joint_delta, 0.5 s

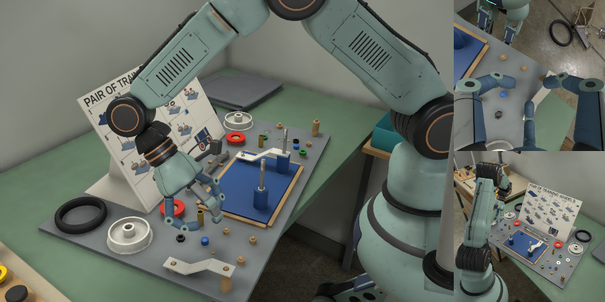R joints -29 36 90 13 81 -66, 305 261 116, -62 -1 -78, 0 100 -1, 48, tips 0 -32 132, 27 16 133, -28 16 132. Torso joints 240. Base. Camera 35 789 644, 35 -77 -53, -91 -42 0

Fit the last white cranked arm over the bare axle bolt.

R451557430534497537499t500500500i500500500m500500500 B500500500
